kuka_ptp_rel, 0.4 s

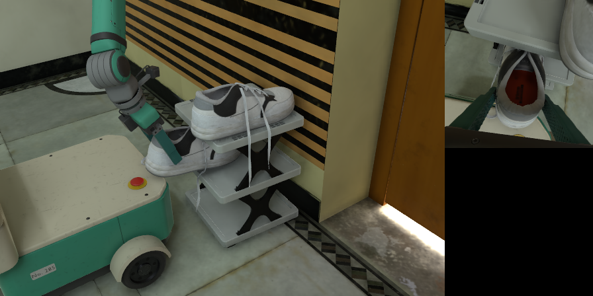R joints 133 -26 -8 69 16 -59 40, 156 -85 272, 40 3 -92, 6 -100 -1, 86. Camera -214 -977 885, 43 72 -54, 84 -54 -5

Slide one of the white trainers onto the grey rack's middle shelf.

PTP_REL {A1 -0.05, A2 0.10, A3 -0.31, A4 -0.49, A5 0.26, A6 0.19, A7 0.17}
GRIP(76.0)
